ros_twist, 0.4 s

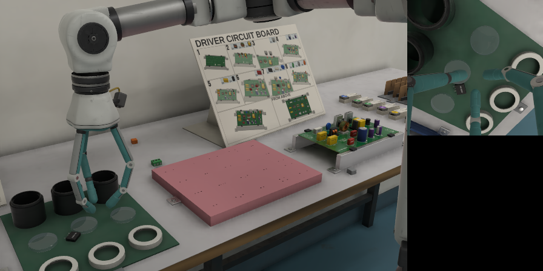R 538 -49 56, -1 7 -100, -92 39 3, 25, tips 0 -19 199, 17 9 199, -16 10 199. Base. Camera 47 425 457, 46 -80 -38, -87 -50 0

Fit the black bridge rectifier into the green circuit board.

twist: {linear: {x: 0.041, y: 0.083, z: -0.038}, angular: {x: -0.13, y: 0.02, z: -0.17}}
gripper: {position: 0.026}
thumb: {thumb_x: 0.000, thumb_y: 0.000, thumb_z: 0.000}
index: {index_x: 0.000, index_y: 0.000, index_z: 0.000}
middle: {middle_x: 0.000, middle_y: 0.000, middle_z: 0.000}
cmd_vel: {linear: {x: 0.000, y: 0.001}, angular: {z: -0.002}}
